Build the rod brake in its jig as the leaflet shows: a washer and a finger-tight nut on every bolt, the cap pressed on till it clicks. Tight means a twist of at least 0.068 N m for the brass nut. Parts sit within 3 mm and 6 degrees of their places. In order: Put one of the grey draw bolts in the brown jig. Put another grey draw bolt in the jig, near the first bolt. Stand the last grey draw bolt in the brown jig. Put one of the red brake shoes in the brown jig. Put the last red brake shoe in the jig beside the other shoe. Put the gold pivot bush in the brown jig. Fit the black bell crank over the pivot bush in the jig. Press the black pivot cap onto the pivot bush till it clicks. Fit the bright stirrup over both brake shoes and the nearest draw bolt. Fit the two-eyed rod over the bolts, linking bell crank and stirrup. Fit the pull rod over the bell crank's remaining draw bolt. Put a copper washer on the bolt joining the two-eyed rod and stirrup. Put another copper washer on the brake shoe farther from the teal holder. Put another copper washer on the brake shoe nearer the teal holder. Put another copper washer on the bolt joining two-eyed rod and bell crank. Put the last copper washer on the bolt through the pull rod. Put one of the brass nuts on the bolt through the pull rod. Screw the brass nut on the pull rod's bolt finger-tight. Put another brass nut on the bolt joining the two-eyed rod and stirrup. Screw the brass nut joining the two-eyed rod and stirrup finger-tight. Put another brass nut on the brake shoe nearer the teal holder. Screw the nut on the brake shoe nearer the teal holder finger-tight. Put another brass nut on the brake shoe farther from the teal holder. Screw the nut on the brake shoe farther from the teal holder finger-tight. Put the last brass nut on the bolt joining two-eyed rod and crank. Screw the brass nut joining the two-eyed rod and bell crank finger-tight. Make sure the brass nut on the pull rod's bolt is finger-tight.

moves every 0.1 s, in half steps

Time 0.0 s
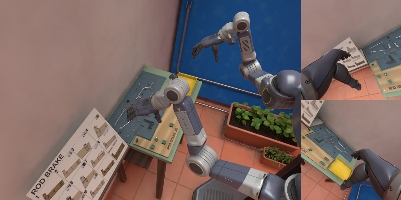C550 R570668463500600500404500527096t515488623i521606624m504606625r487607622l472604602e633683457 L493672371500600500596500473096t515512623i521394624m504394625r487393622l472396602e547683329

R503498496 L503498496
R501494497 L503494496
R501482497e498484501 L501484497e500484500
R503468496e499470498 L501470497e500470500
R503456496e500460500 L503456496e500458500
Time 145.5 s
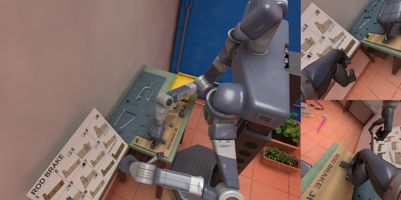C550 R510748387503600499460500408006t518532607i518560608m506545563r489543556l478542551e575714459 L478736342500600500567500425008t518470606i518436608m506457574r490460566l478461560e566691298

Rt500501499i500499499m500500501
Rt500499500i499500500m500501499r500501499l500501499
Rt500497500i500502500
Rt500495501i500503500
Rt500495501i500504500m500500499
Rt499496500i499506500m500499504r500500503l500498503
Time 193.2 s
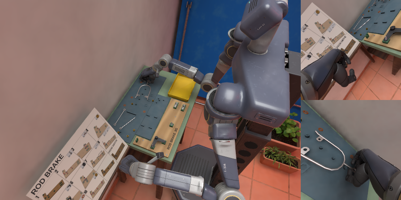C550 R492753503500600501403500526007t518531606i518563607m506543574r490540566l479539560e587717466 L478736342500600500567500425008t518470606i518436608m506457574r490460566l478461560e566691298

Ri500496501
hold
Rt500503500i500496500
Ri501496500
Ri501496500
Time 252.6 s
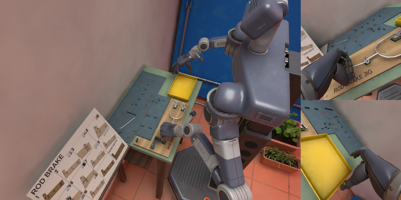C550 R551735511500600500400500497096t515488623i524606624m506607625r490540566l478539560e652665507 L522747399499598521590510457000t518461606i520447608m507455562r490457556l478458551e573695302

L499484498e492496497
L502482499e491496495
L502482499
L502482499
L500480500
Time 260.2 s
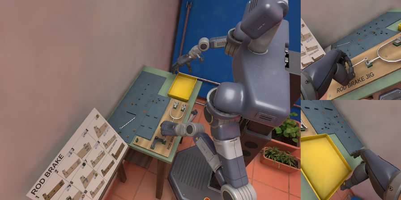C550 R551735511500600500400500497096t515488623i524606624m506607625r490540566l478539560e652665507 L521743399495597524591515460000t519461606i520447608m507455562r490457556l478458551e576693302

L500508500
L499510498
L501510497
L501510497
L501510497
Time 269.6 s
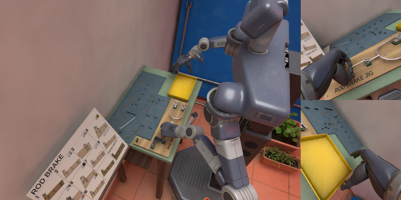C550 R551735511500600500400500497096t515488623i524606624m506607625r490540566l478539560e652665507 L521745399495596526590516459000t517461605i519447608m507455562r490457556l478458551e576691300

hold
hold
hold
hold
hold
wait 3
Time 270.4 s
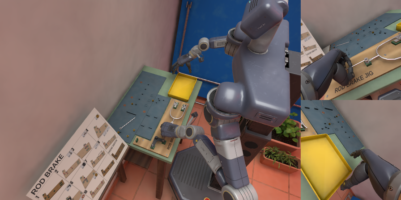C550 R551735511500600500400500497096t515488623i524606624m506607625r490540566l478539560e652665507 L522745399495596526590516459000t517461605i519447608m507455562r490457556l478458551e576691301

hold
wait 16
L502500499499500503500
L502502499499496507500
L502504499498492512500
L502506499498494510500
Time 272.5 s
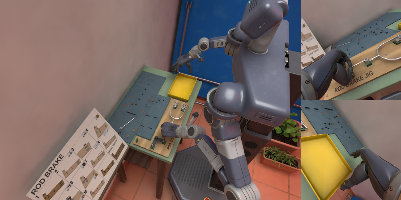C550 R551735511500600500400500497096t515488623i524606624m506607625r490540566l478539560e652665507 L521745399490596525590520461000t517461605i519447608m507455562r490457556l478458551e580692302

L502508499
L501508497
L501508497
hold
hold
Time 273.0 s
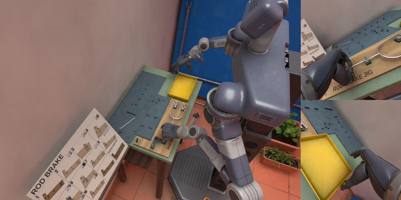C550 R551735511500600500400500497096t515488623i524606624m506607625r490540566l478539560e652665507 L522747398488596524590521462000t517461605i519447608m507455562r490457556l478458551e582693303

L500500500
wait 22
Lt500494497
hold
hold
hold
hold
hold
hold
hold
hold
hold
hold
hold
hold
hold
hold
hold
hold
hold
hold
hold
Lt501496498i501505497
Lt500499499i500501499
Lt500501500i500499500
Lt500503500i500497500
Lt500504500i500496500
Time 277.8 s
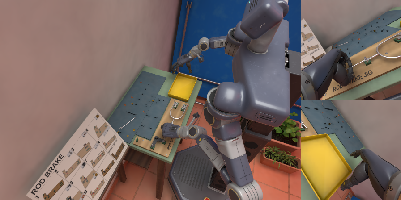C550 R551735511500600500400500497096t515488623i524606624m506607625r490540566l478539560e652665507 L522747399488596524590521462000t517461605i520446608m507455562r490457556l478458551e581693304

Lt500505500i499493500m500501502r500501501l500501501
Lt500503501i499495500m500501506r500500503
Li499497500r500501504l501502505
Lm500500506r500503505l501501504
Lm500500506r500502506l501502504
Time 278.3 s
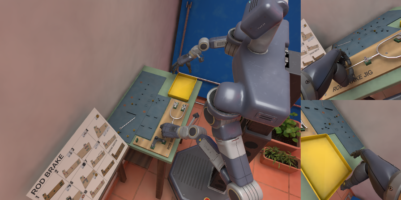C550 R551735511500600500400500497096t515488623i524606624m506607625r490540566l478539560e652665507 L522748399488596524590521462004t517466606i519440608m507456568r490459560l478460555e581693304

Lt501500500r500500504l500501505
L501498497m500500504r500499503
L501494497r500500502
L500484500
L500474500r500501501
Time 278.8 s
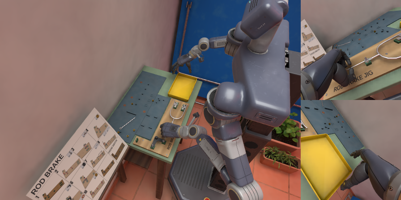C550 R551735511500600500400500497096t515488623i524606624m506607625r490540566l478539560e652665507 L522746399488596524590521462004t518466606i518440608m507456574r490459565l478461559e581693303

L501470497
L501472497
hold
hold
L499498498
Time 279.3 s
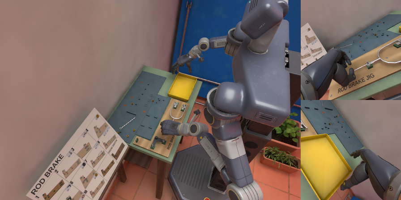C550 R551735511500600500400500497096t515488623i524606624m506607625r490540566l478539560e652665507 L522741399488596524590521462004t518466606i518440608m507456574r490460566l478461560e581692303

Le492500497
hold
hold
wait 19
Ri498500500m500491500
Ri496500500m499470494
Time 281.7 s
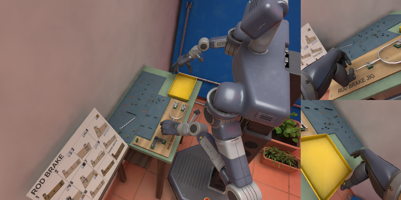C550 R551735511500600500400500497096t515488623i523606624m506605625r490540566l478539560e652665507 L521740399488596524590521462004t518466606i518440608m507456574r490460566l478461560e580692302

Ri493500500m499447474
Ri493499500m500448453
Rm501469457
Rm501490475
Rm501499492
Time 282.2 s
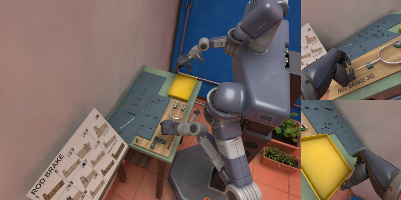C550 R551735511500600500400500497072t515488623i515605624m506544577r490540566l478539560e652665507 L521740399488596524590521462004t518466606i518440608m507456574r490460566l478461560e580692302

hold
R498500494t500510501i500495501m500500499 L498500494
R485500480500504500500t500516501i500488501e485494515 L488500481497500499500
R466500462500510500500t500515498i500488501e473506523 L473498464495500498500
R443502438500516500500t500512493i500487494e457556512 L452496438493500494500
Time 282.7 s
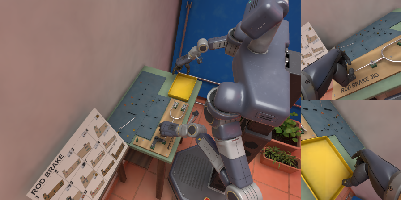C550 R549736509500600500400500499055t515499624i515596625m506544575r490540566l478539560e649665509 L520740396488597523590520462004t518466606i518440608m507456574r490460566l478461560e578690300

R423504418500520500500t501512486i500487487e437608495 L436494417491500493500
R413502409502524499500t501511485i501487483e414628483 L427490405489500494500
R411502405502526499500t501512489i501490488e393626474 L422490401487498495500e468436461
R411504405503526501500t501512495i502490495 L421490401487498495500e490454476
R413504409503524501500i502490499 L426490403489498494500e498468486
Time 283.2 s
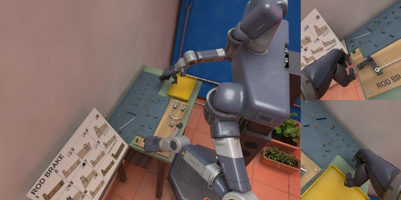C550 R527737485500600500402500520027t516518607i516576608m506544575r490540566l478539560e624696504 L501739372494599513591510460004t518466606i518440608m507456574r490460566l478461560e568674288

R420502415501522502500t501510499i502488500 L434490413489500496500e504486494
R428504420501520502500i501492500 L440492421490500498500e505502502
R433504426501520502500i500495500 L449494433492500497500e499508503
R437504429500518500500t500505500i500496500 L460494448494500496500e493508503
R438504431500516500500t499495500i500497499m500500499l501500499 L468496455494500496500e490506502
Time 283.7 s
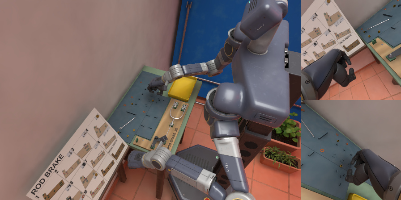C550 R504738461501600500409501541007t517531606i518563608m506544575r490540566l478539560e593710490 L483736348499600503592502460004t518466606i518440608m507456574r490460566l478461560e567672288

R435504430501518502500t500496500i500498500l501500500 L474496465495500498500e493510503
R430504423501518502500t500501500 L483496475496500500500e499518507
R425502417501520502500t501503500 L489496485e501516506
R418502411501522502500t500504500 L497498493
R413502405499522503500t500501499i500497499
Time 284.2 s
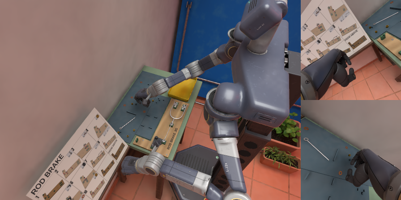C550 R483740440501600501419500558006t517531606i518561608m506544574r490540566l479539560e561702478 L478736342500600500591500460004t518466606i518440608m507456574r490460566l478461560e567675289

R415502404499522503500t500505498i501494497m500500498r500501498l500501498
R423502411499522503500t500500499i500499500m500500501r500500501l500501500e415438397
R435506426499518503500t500501501i500502501m500500501r500500501e437440403
R453510446499512503500l500500501
R474518470
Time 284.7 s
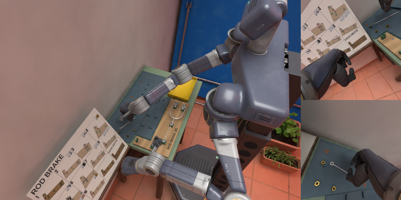C550 R465741419501600501430500572004t517533606i518560608m506544574r490540566l479540559e541688452 L477736342500600500592500460004t518466606i518440608m507456574r490460566l478461560e567675289

R488516488
R497508499
hold
hold
hold
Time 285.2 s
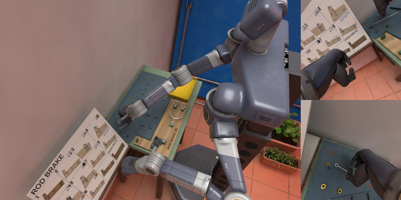C550 R462744417500600500431500572004t517533607i518560608m506544574r490540566l479539560e540686449 L478736342500600500592500460004t518466606i518440608m507456574r490460566l478461560e567675289

hold
hold
R503498503 L503498503
R504498505
L503498503
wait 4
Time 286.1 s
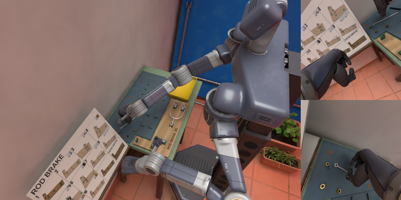C550 R462744417500600500431500572004t517533607i518560608m506544574r490540566l479539560e540687450 L478736342500600500592500460004t518466606i518440608m507456574r490460566l478461560e567675289

hold
R504512500
R506528498
R507536497500498500500
R506534499
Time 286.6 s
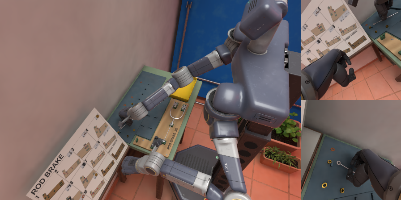C550 R463751416500600500430500572004t517533607i518560608m506544574r490540566l479539560e541688448 L478736342500600500592500460004t518466606i518440608m507456574r490460566l478461560e567675289

R504526500
R503516501
R503508501
L503498501
hold
Rt500504500i500497501
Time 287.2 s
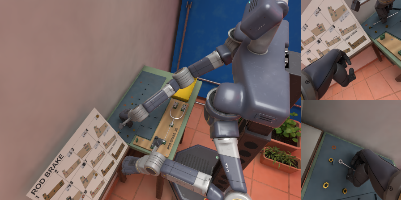C550 R463753416500600501430499572003t517534606i518560607m506544574r490540566l479539560e542688447 L478736342500600500592500460004t518466606i518440608m507456574r490460566l478461560e567675289

R504504500t500505500i500496501
hold
Ri500495500
Rt500501500i500495500
Rt500501500
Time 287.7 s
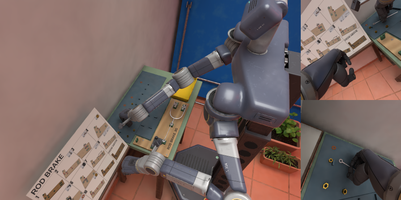C550 R462753417499600501430499572000t517538606i519556607m506544574r490540566l479539560e542688447 L478736342500600500592500460004t518466606i518440608m507456574r490460566l478461560e567675289

Rt500498500
Rt500501499i500499499m500500499r500500499l500500499
Rt501504497i501496498m500500497r500500497l500500497
R503498501500500500500t501507496i501494497
Rt501506497m500500497r500500497l501500497
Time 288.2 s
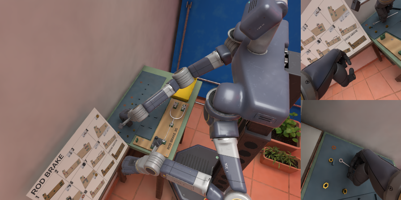C550 R462753417500600501430499572000t518538606i519553607m506544571r490540563l478540557e542688447 L478736342500600500592500460004t518466606i518440608m507456574r490460566l478461560e567675289

Rm500500497r500500497l501501498
Rm500500497r500500497l501501498
Ri501495497l500500498
R504500500t500502499i500498499m500500501r500500501l500499500
R504502500499500498500t500499500i500501500l500499501
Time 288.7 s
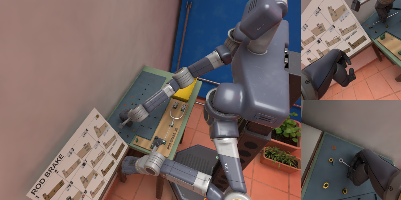C550 R463753416500600501430499572000t518538606i519553607m506544569r490540561l479540555e542688447 L478736342500600500592500460004t518466606i518440608m507456574r490460566l478461560e567675289

R504502500t500498500i500502500
Rt500496500i500504500l500500501
Rt500495500i499505500
hold
Rt500496501i499504501
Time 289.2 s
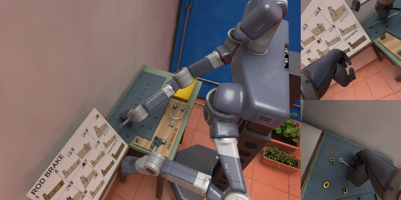C550 R463753416500600500430500572002t518534605i519557606m506544570r490540562l478539556e542688447 L478736342500600500592500460004t518466606i518440608m507456574r490460566l478461560e567675289

hold
Ri499503502
R503500501
R503484501
R503462501
R503454501t500501500m500500502r500500501l500500501
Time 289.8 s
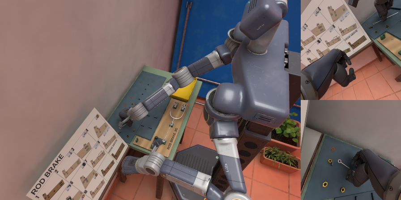C550 R463748416500600500430500572005t518532606i518560608m506544570r490540562l478539556e542688448 L478736342500600500592500460004t518466606i518440608m507456574r490460566l478461560e567675289

R503460503t500502500r500500502l500500502
R503474501m500500502
Rt500501500m500500502r500500502l500500502
Rm500500502r500500502
hold
Rl501500501
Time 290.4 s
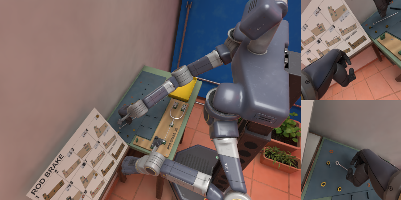C550 R463744416500600500430500572003t518534606i518561608m507543574r490540566l479539559e541687449 L478736342500600500592500460004t518466606i518440608m507456574r490460566l478461560e567675289

Rm500500501
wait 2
R502512504498504501500
R502528504498506501500
R502536504501506502500
R501534502501506502500
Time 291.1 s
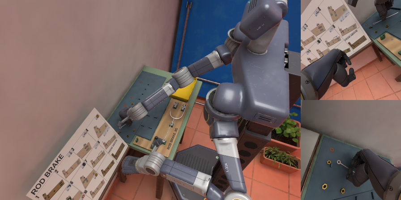C550 R462751417500600500433500575003t518534606i518561608m507543574r490540566l479539559e541688447 L478736342500600500592500460004t518466606i518440608m507456574r490460566l478461560e567675289

R501526502
R503516501
hold
hold
hold
Rt500503500i500497501
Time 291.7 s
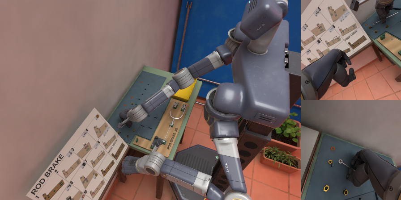C550 R462753417499600500434500575003t518534606i518560607m507543574r490540566l479539559e542688445 L478736342500600500592500460004t518466606i518440608m507456574r490460566l478461560e567675289

Rt500504500i500496501
hold
R504506500i501495500
Rt500502500i501495500
hold
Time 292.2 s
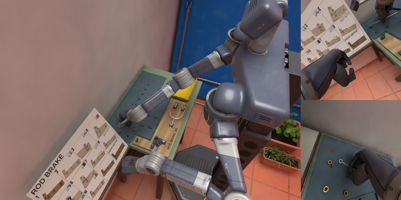C550 R462753417499600500434499575000t518538606i519554607m507543574r490540566l479539559e542688445 L478736342500600500592500460004t518466606i518440608m507456574r490460566l478461560e567675289

Rt500502500i500496500
Rt500499499i499500500
Rt500502498i500498499m500500498r500501499l500500499
R507504501t501505497i501495498m500500497r500500497l500500497
R506494499t501506497i501495498m500500497
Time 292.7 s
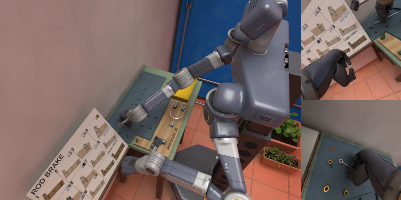C550 R462753417499600500434500575000t518538606i519553607m507544572r491540564l479539558e542688445 L478736342500600500592500460004t518466606i518440608m507456574r490460566l478461560e567675289

R506484499m500500497r500500497
R504466500t501507497i501494497m500500497r500500497l501501498
R507450497500498500500m500500497l501501498
R512436488498490501500m500500497r500500497l500501498
R516434482498480501500e497498534
